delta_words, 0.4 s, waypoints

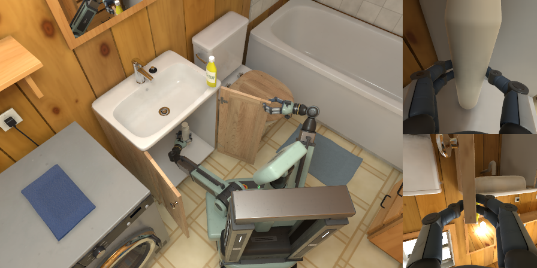R 331 1217 1014, -89 21 40, -41 0 -91, 12, tips 0 -15 145, 12 15 146, -12 15 146. L -149 1755 1184, 30 26 92, 95 0 -31, 48, tips 0 33 145, 12 -32 146, -12 -33 147. Camera 2004, -2 83 56, 100 2 0

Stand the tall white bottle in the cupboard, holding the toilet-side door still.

R right 0 tipaway 0 close 12t500518491i500484494m500485494 L down 5 away 1 tipaway 0 close 15t500478493i500519495m500519495
